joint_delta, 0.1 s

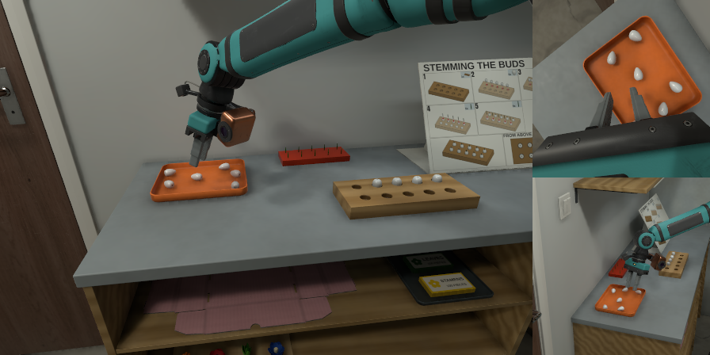R joints -17 14 93 14 55 141, 810 273 879, 25 28 -93, 76 -65 0, 31. Camera 107 411 1155, 82 -37 -43, -42 -91 -3

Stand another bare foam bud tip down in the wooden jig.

R465511524494336651500
